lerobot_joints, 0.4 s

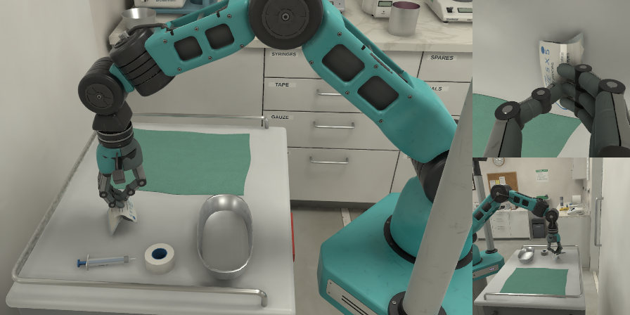R joints -45 43 80 0 58 -20, 422 397 974, -1 0 -100, 44 90 -1, 0, tips 0 4 115, 19 13 122, 0 14 122, -19 14 122. Camera -222 696 1533, 62 -54 -57, -66 -75 0
{"j1.pos": -44.6, "j2.pos": 43.1, "j3.pos": 79.6, "j4.pos": -0.1, "j5.pos": 57.7, "j6.pos": -19.5, "grip.pos": 0, "thumb_x.pos": 0.0, "thumb_y.pos": 4.1, "thumb_z.pos": 115.2, "index_x.pos": 19.3, "index_y.pos": 12.8, "index_z.pos": 121.8, "middle_x.pos": 0.0, "middle_y.pos": 14.1, "middle_z.pos": 121.6, "ring_x.pos": -19.3, "ring_y.pos": 14.3, "ring_z.pos": 121.8}

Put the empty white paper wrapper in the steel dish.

{"j1.pos": -44.9, "j2.pos": 36.9, "j3.pos": 82.1, "j4.pos": 0.1, "j5.pos": 61.4, "j6.pos": -37.9, "grip.pos": 0, "thumb_x.pos": 0.0, "thumb_y.pos": 11.4, "thumb_z.pos": 112.8, "index_x.pos": 19.3, "index_y.pos": 4.7, "index_z.pos": 120.1, "middle_x.pos": 0.0, "middle_y.pos": 7.9, "middle_z.pos": 120.0, "ring_x.pos": -19.3, "ring_y.pos": 7.2, "ring_z.pos": 119.8}
